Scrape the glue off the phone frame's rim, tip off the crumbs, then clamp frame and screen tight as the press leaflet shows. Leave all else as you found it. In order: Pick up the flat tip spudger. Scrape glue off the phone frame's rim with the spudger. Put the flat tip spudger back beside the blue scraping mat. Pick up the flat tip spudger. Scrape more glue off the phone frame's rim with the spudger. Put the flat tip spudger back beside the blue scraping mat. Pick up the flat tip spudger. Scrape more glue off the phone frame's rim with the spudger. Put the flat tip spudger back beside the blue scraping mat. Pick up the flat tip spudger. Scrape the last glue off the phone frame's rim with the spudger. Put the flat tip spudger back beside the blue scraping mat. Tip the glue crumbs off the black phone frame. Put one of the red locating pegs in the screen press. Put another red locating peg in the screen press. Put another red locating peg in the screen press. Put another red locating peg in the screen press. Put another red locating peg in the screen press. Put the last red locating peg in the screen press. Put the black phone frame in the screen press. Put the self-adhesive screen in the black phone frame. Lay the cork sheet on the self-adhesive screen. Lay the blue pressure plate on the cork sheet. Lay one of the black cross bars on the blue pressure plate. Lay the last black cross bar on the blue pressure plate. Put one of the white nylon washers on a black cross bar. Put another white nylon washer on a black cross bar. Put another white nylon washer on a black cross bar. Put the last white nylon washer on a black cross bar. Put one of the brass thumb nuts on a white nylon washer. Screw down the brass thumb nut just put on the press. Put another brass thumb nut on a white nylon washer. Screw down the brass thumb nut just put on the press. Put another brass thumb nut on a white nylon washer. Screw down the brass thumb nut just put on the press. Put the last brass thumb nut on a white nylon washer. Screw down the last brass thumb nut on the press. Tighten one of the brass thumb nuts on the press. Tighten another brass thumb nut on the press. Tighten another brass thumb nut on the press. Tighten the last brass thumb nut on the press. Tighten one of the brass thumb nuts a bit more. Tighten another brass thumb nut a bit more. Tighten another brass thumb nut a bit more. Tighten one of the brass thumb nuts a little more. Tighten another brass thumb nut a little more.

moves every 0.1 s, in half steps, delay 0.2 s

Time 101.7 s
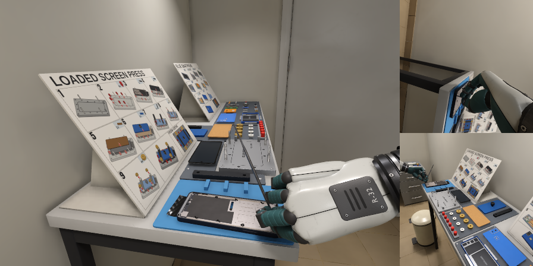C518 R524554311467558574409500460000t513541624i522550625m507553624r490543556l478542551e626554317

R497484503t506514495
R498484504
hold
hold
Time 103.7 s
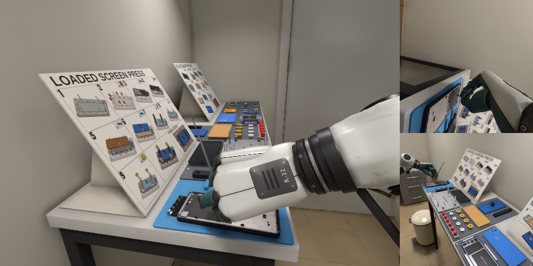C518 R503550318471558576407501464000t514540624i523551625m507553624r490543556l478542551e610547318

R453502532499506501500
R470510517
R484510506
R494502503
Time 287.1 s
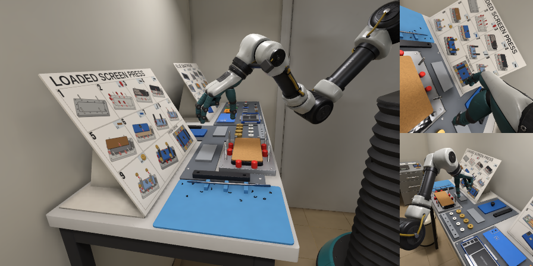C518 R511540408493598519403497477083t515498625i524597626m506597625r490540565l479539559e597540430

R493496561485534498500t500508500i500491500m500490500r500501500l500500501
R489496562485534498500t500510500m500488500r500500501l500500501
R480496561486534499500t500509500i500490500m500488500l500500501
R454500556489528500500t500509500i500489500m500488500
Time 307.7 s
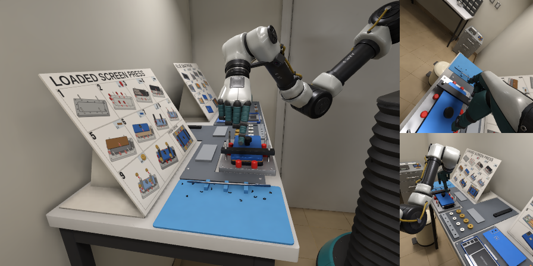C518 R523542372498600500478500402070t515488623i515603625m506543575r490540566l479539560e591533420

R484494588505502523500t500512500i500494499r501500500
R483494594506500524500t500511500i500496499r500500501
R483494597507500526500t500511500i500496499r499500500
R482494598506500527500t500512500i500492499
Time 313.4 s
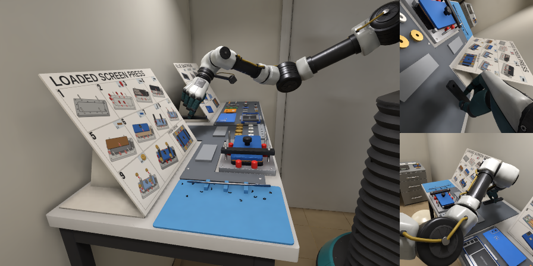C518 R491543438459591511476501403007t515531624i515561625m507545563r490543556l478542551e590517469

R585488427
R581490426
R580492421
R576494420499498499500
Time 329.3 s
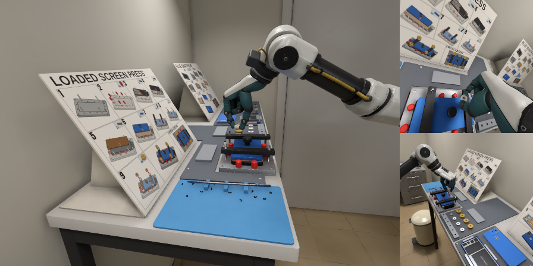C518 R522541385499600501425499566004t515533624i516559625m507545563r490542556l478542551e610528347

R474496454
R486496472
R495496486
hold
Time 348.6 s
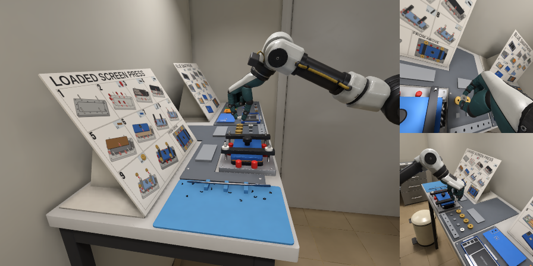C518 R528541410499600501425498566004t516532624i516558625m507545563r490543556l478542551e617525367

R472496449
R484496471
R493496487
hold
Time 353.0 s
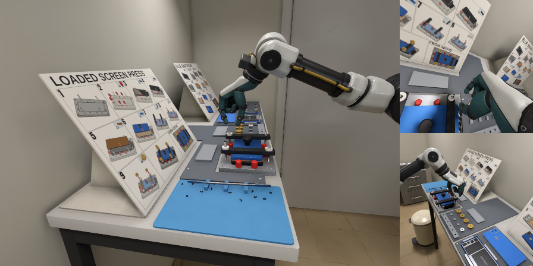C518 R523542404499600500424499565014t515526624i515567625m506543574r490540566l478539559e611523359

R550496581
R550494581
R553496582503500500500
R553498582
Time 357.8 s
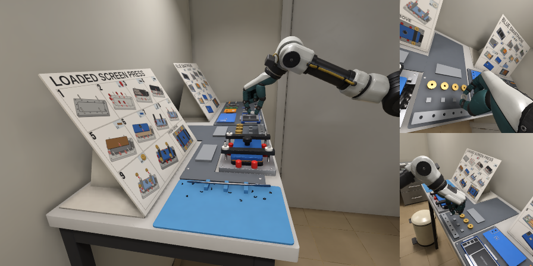C518 R546542430499600502425498566003t516535624i515562626m507545562r490542556l478542551e633526384

R497494397
R499494401
R498494407
R499496425
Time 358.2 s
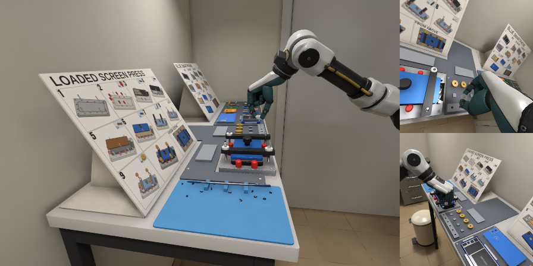C518 R545541409499600502425498566003t516535624i515561625m507545562r489543556l478542551e631534373

R500496443
R501498466
R501498483
hold
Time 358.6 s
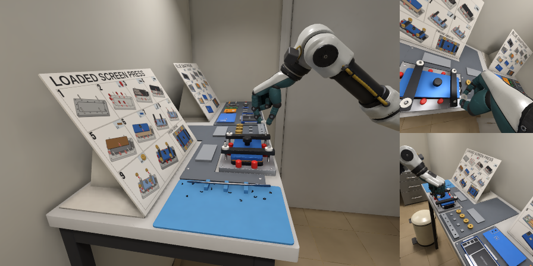C518 R545541393499600501425498566003t516535624i515561625m507545562r489543556l478542551e627539361

hold
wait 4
R503496497501500501500
R506496497504500502500
R507498496504500502500
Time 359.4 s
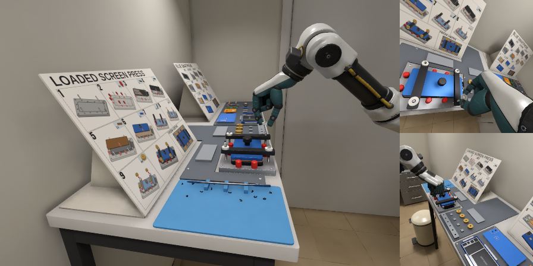C518 R544541391499600501425499566003t516535624i515561625m507545562r489543556l478542551e627539359

R504502496
R501506499
R501508499
R501506499
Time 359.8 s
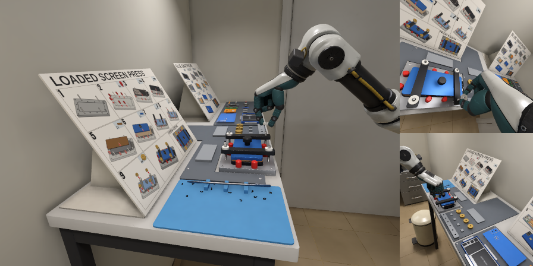C518 R545541391498600503425497566003t516535624i515561625m507545562r489543556l478542551e628541359

R503506497
R503508497
R500508497
R500508497
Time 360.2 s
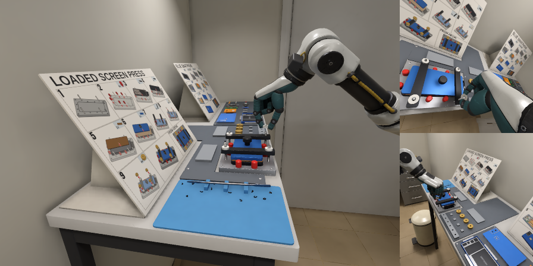C518 R545543391498600503425497566003t516535624i515561625m507545562r489543556l478542551e629541358

R501506499
R503506497
R503506497
R503504497t500507498i501493498
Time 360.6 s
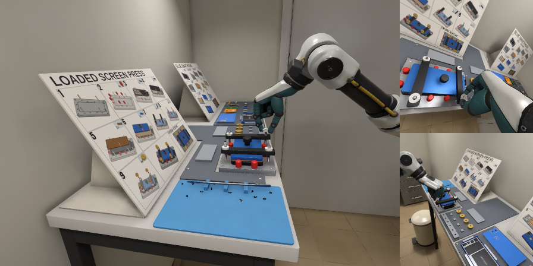C518 R545546391498600503425497566003t516535624i515561625m507545562r489543556l478542551e630542358

R501500499t500499500i500499500
Rt500498500i500502500
Rt500496500i500504500
Rt500494500i500506500m500500502r500499502l500499501
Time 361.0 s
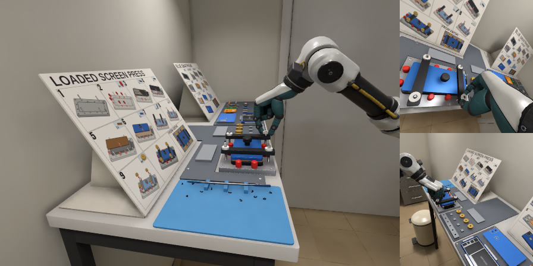C518 R545547391498600503425497566005t516534624i515562626m507545562r489543556l478542551e631543358

Ri500504500m500497504r500498506l501497503
Ri500501500m500499505r500499504l500499504
Rm500500506r500500503l501499503
Rm500500503r500499505l500501504
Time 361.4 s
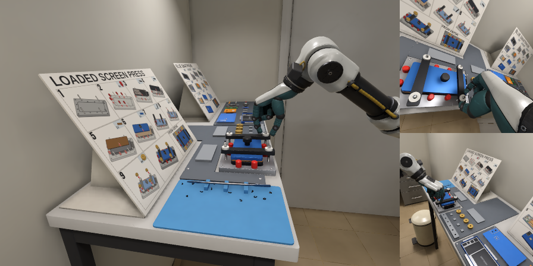C518 R545547391498600503425497566013t515528624i515567626m507544564r490541558l478540552e630543358

Rm500498504
Rm500499504r500500504l500500503
Rm499501504r500500502
Rm500501502
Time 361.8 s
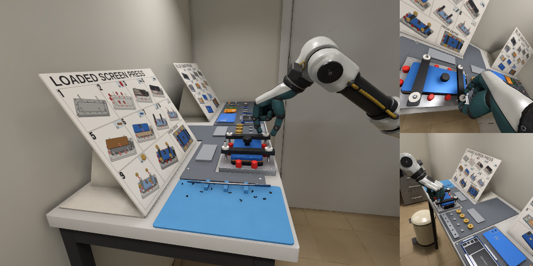C518 R545547391498600503425497566013t515527624i515567626m507543570r490540564l478540557e630543358

R501492499t500496500i500503500m500501501l501500501
R497476506m500500501
R489458518t500496500i500504500l501499501
R476460541
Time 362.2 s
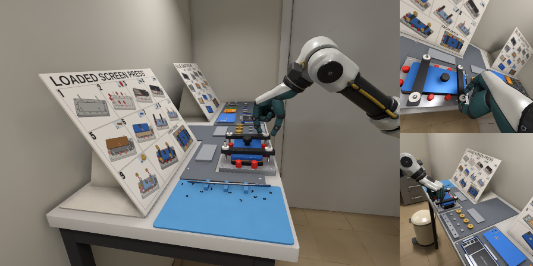C518 R545547391498600503425497566014t515526624i515568626m507543573r490540566l478540559e630543358

R463476564
R456490576497500500500
R454498577
R459514570
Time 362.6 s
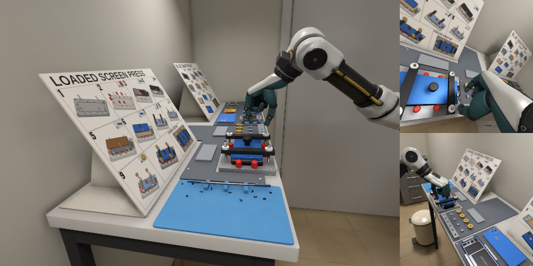C518 R540541399499600503425497566020t515523624i515571626m506543574r490540566l479539560e625536363

R468532557500500500500
R480540535
R491538517
R498524504
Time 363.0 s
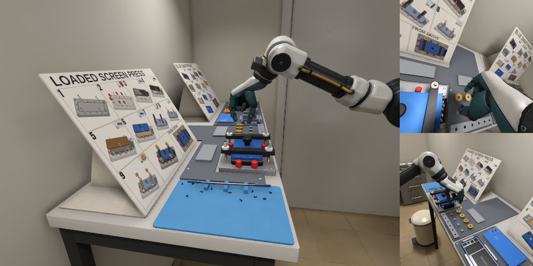C518 R531545414499600501425499566020t515522624i515572626m506543574r490540566l479539560e619527368

R500510500
hold
hold
hold
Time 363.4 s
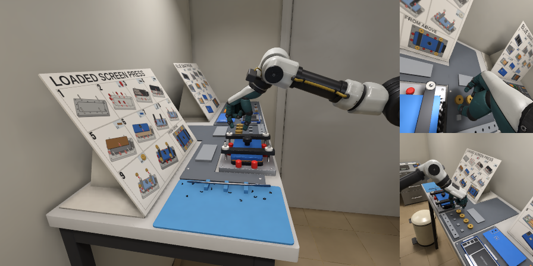C518 R530551417499600501425499566020t515522624i515572626m506543574r490540566l479539560e619527368

hold
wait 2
R503514497
R503530497499502501500
R503530497
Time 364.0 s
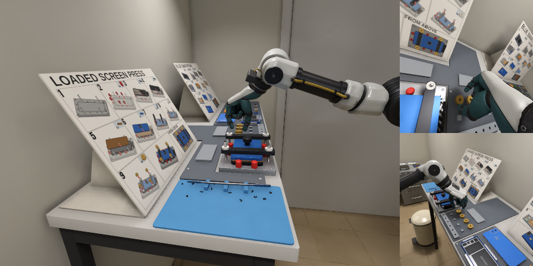C518 R530551417499600501425498566020t515522624i515572626m506543574r490540566l479539560e619527368

R501516499501500501500
R501506499
hold
hold
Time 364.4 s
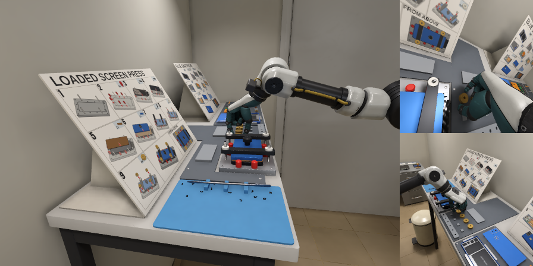C518 R530557417498600501425498566020t515522624i515572626m506543574r490540566l479539560e620529367

Rt500506500i500494500
hold
Ri500494500
Rt500505500i500495500
Rt500502499i500496499
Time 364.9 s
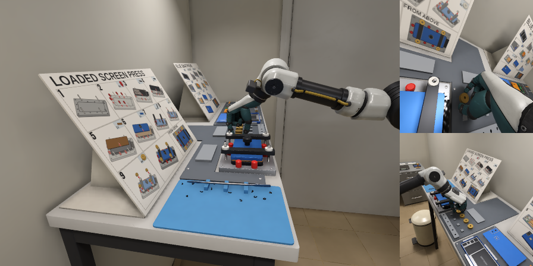C518 R530557417498600501425498566014t515527624i516567626m506543574r490540566l479539560e620529367

Rt500506498i500492497m500500498r500501498l500501498
Rt501511497i502488496m500500497r500500497l501500497
Rm500500497l501500497
Rm500500497r500500497l501500497
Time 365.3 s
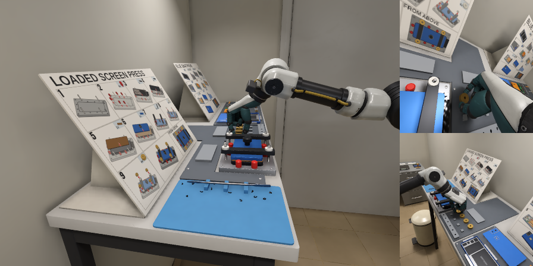C518 R530557417498600501425498566010t515528624i515564625m506543574r490540566l479539559e620529367

Ri501490497m500500497r500500497
Rm500500497r500500497l500500498
Rm500500497r500500497l500500498
R501498499
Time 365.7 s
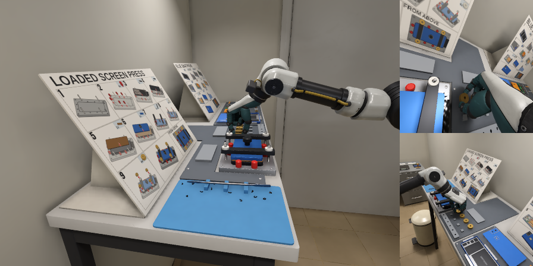C518 R530557417498600501425498566010t515529624i516563625m506544570r490540562l479539555e620529367

Rm500500497r500501497l500501498
R503496497
Rm500500497l500501498
hold
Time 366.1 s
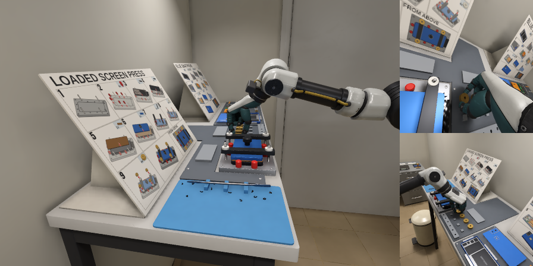C518 R530558417498600501425498566010t515529624i516563625m507544567r490540559l479540553e620529367

R502482496t501511497m500501498r500501499l500501499
R500460494
R498434486
R493418471r500502499
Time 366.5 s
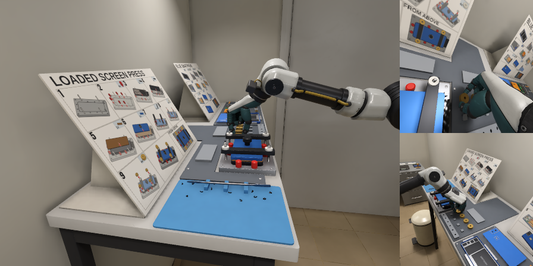C518 R530557417498600501425498566010t515529624i516563625m507544564r490541557l478541551e620529367

R484426450
R476450427
R470476408
R469488404
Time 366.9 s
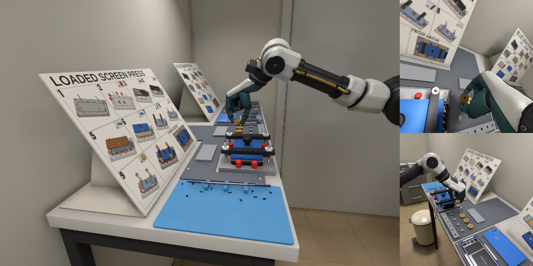C518 R528543412498600501425498566010t515529624i516563625m507545563r490543556l478541551e616525365

R469494404
R469494404
R470494405
R471494410
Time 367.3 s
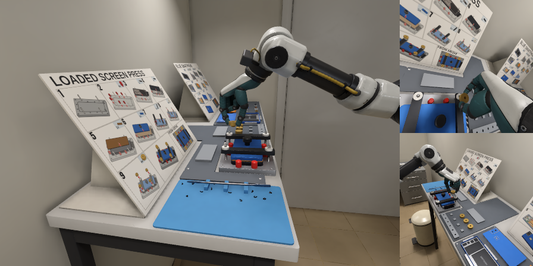C518 R521540392498600501425498566010t515529624i516563625m507545563r490543556l478541551e609525352

R476500424
R484508447
R493512471
R498508486
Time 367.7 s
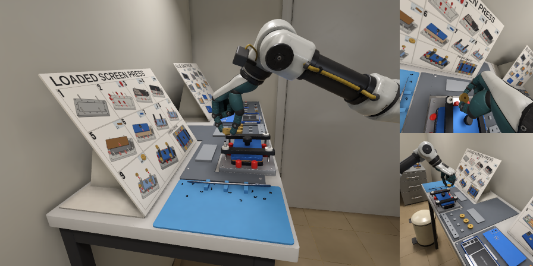C518 R514540374498600501425498566010t515529624i516563625m507545563r490543556l478541551e605524339

R500502492
hold
hold
hold
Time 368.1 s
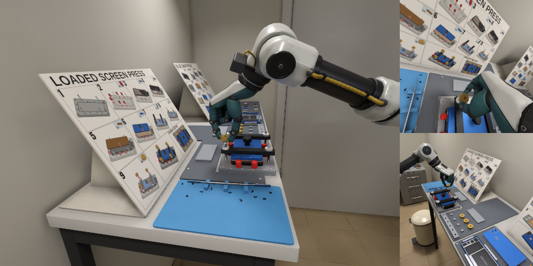C518 R513543370498600501425498566010t515529624i516563625m507545563r490543556l478541551e605524336

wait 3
R501496499501500499500
R500496500503500494500
R501496499503500492500
R501500499
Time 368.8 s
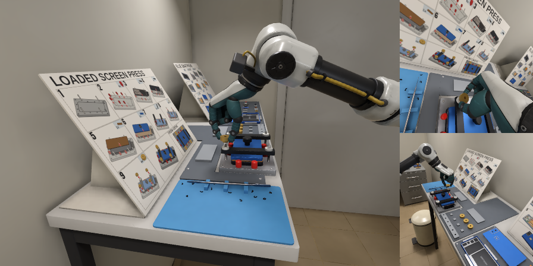C518 R513543370499600502425498566010t515529624i516563625m507545563r490543556l478541551e605524336

R503504497
R501506499
R501506499
R503506497
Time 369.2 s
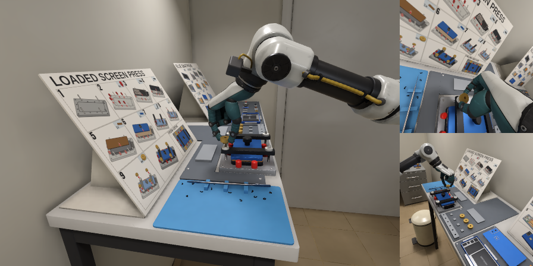C518 R513544370503600503425500566010t515529624i516563625m507545563r490543556l478541551e604522336

R503504497t500506499i500495499
Rt500501500i500501500
R501498499t500498500i500502500
Rt500496500i500504500
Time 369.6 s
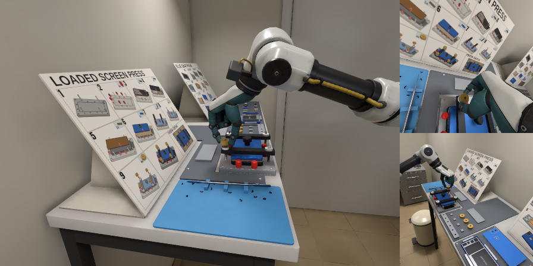C518 R513545370502600503425500566011t515528624i515563625m507545563r490543556l478541551e604523335

Rt500493500i500507500m500499503r500499502l500499501
Rt500493500i500507500m500500506r500497503l501497503
Rt500496500m500500506r500498506l501498505
Rm500500506r500499504
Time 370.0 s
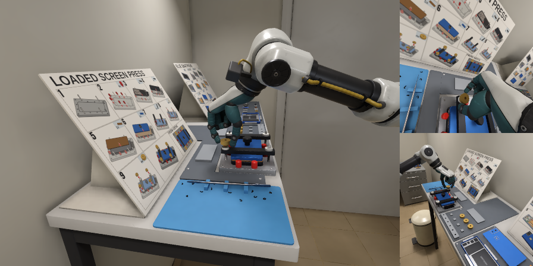C518 R513546370503600503425500566019t515523624i515569625m507544565r490542557l478541552e604523335

Rm500499505l500500502
Rm500499504r500500502l500500502
hold
Rr500500502
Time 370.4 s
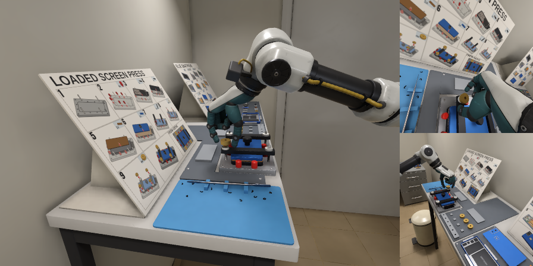C518 R513546370502600503425500566023t515520624i515573625m507543572r490540562l479539556e604523336

Rr500500502l500500502
R503496497
R510496491498500504500r500500502
R519496485497500508500
R527496491
R533496500
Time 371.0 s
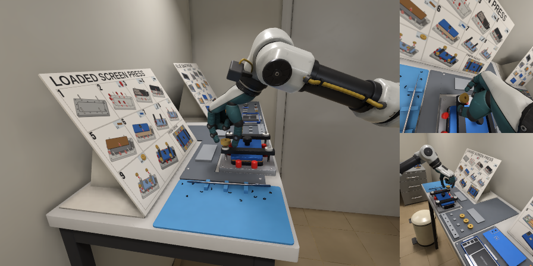C518 R513545370501600502425499566023t515520624i515573625m507543574r490540565l478539559e605524335

R536496497
R535498487i500494500
R524498473i500492500
R511498465i501490500
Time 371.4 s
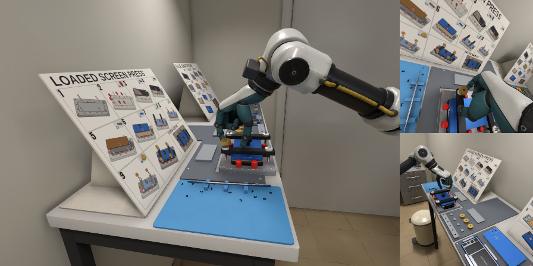C518 R519545369498600502425498566026t515520624i515579626m507543574r490540566l478539559e610530335

R496496463i502490499
R480498464i502491499
R468500477
R469498496i501501500
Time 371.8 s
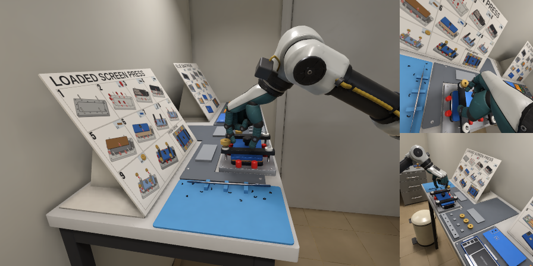C518 R522545365499600502426498567021t515520624i514570625m507543574r490540566l478539559e611532332

R475496512499500501500i500504500
R484494521i499505501
R496496528
R507496531i499506501
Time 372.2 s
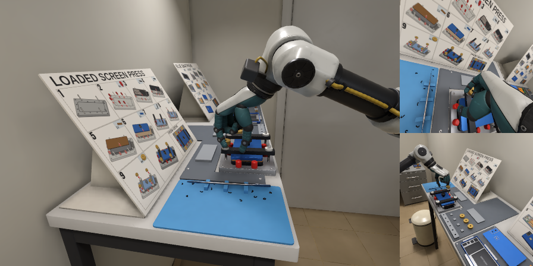C518 R516546362499600501425499566020t515520624i516568625m507543574r490540566l478539559e608528331

R521496529i498505500
R533498521
R537498504
R533496486i500495499
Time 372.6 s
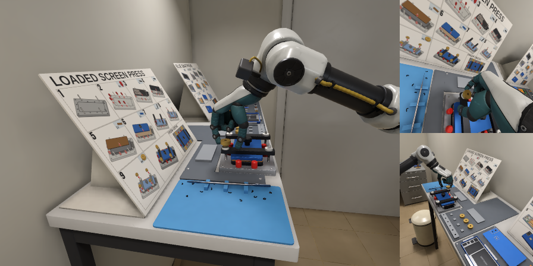C518 R515545368498600501425498566025t515520624i516577626m507543574r490540566l478539559e608528335

R522496471i500495500
R509498465i501494500
R494498467i501494500
R480498464i502494499
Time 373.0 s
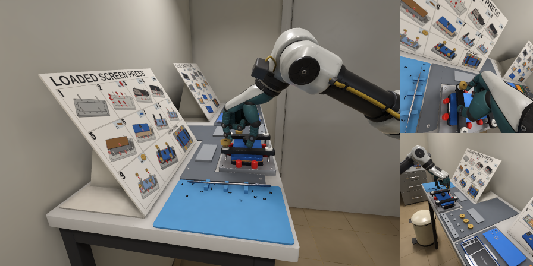C518 R522545367498600501425498567024t515520624i513577625m507543574r490540566l478539559e611532334

R469498472i501497500
R466500493i501502500
R473498512i500503500
R483494523
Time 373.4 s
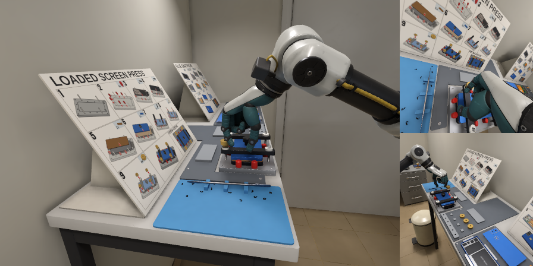C518 R519546362498600501425498567021t515520624i515569625m507543574r490540566l478539559e610530330

R496494528i500503501
R509494530i499504501
R523494528
R533496518i498500500
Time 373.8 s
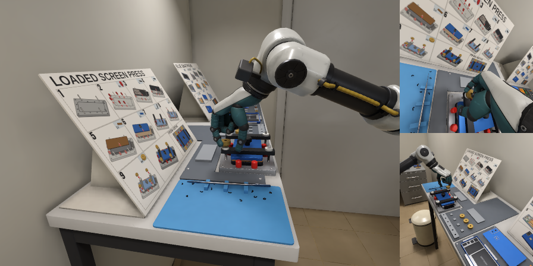C518 R514546365498600500425499566021t515520624i516570625m507543574r490540566l478539559e607527333

R535498503i498496500
R533498486i499494499
R522496471i500494499
R510498466i501494499
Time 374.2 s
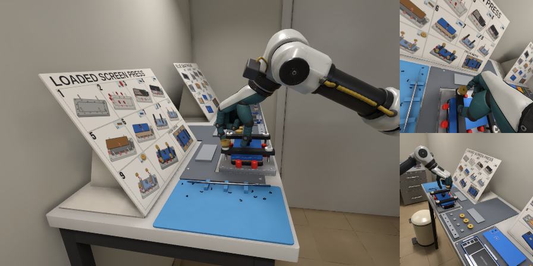C518 R519546370498600501425498566025t515520624i514578626m507543574r491540566l478539559e610530336

R494498464i501493499
R482498465i501495500
R471498478i501500500
R469498496
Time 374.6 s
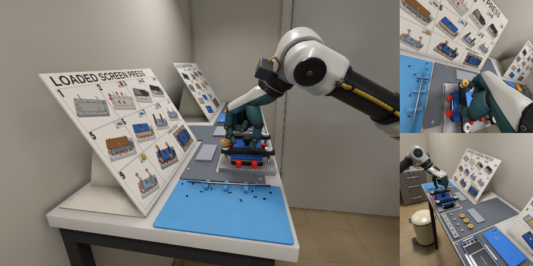C518 R522546365498600501426498567021t515520624i514570625m507543574r490540566l478539559e612532332

R474496513i500503500
R482496522i500505501
R496494528
R507494531i499506501
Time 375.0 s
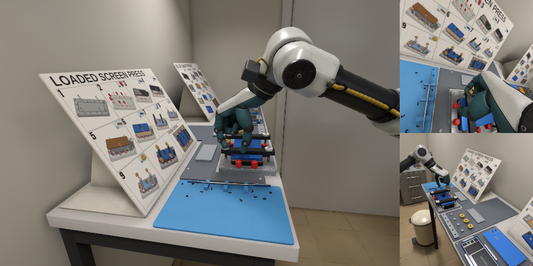C518 R516546363499600501425499566021t515520624i516569625m507543574r490540566l478539559e608528331

R521496529i498506501
R533498521
R538496503i498498500
R533496486i499496499
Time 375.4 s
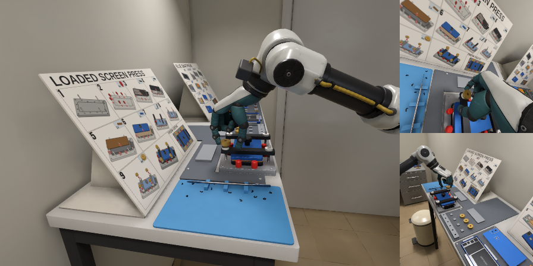C518 R515546368498600501425498566025t515520624i516577626m507543574r490540566l478539559e608528335

R521496473i500495499
R509498465i501495499
R494498464i501494500
R480498467i501495500
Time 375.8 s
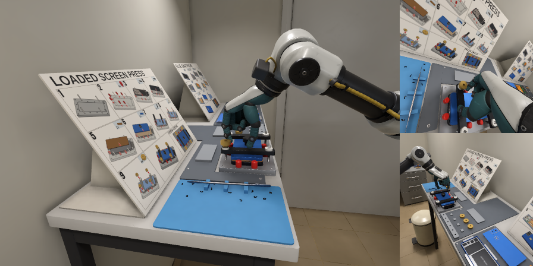C518 R522546368498600501425498567025t515520624i513577626m507543574r490540566l478539559e612532334

R470498479i501499500
R468500494i501502500
R473498512i500504501
R483494523i500504501
